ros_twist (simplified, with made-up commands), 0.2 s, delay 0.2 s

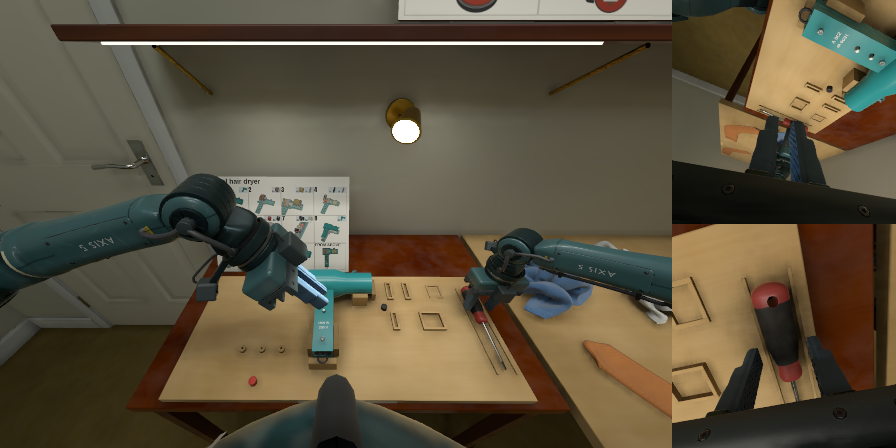R 444 -368 770, 0 0 -100, 0 -100 0, 46. L 327 29 982, 0 -59 -81, 98 15 -11, 13. Base. Head 0 38. Camera 116 0 1290, 79 0 -61, 0 -100 0

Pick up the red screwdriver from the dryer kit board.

right_twist: {linear: {x: 0.003, y: 0.002, z: -0.009}, angular: {x: 0.00, y: 0.00, z: 0.00}}
right_gripper: {position: 0.046}
left_twist: {linear: {x: 0.000, y: 0.000, z: 0.000}, angular: {x: 0.00, y: 0.00, z: 0.00}}
left_gripper: {position: 0.013}
cmd_vel: {linear: {x: 0.000, y: 0.000}, angular: {z: 0.00}}
head: {pan: 0.00, tilt: 0.00}
